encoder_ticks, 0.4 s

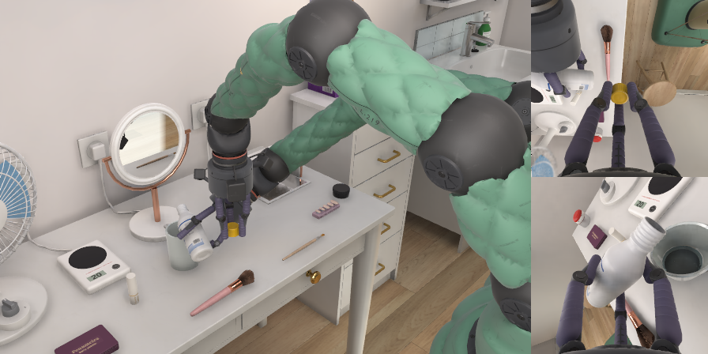R joints -11 76 5 57 64 36 71, 703 202 117, 22 82 -54, 93 -34 -14, 60. L joints -2 30 24 78 -26 52 140, 583 180 197, -1 0 -100, -86 -51 0, 26. Torso joints 251. Camera -81 726 787, 63 -60 -48, -69 -72 0
1922,2918,2110,2700,2773,2460,2859,60,2028,2391,2320,2934,1750,2639,3637,26,251

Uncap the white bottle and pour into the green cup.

1923,2914,2114,2702,2786,2457,2842,54,2028,2390,2320,2934,1750,2639,3637,19,251
